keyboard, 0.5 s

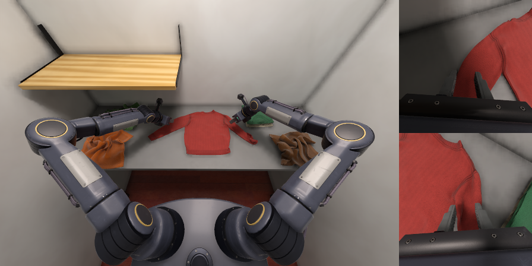R 214 602 568, -30 88 36, 78 1 62, 37. L -193 615 583, 29 77 57, 89 1 -46, 35. Base. Head 0 52. Camera 1468, 0 79 61, 100 0 0

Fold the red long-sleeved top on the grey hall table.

R> d22 r3 s33 k4 e13 l2 x1 L> a36 f1 s30 k2 q17 l1
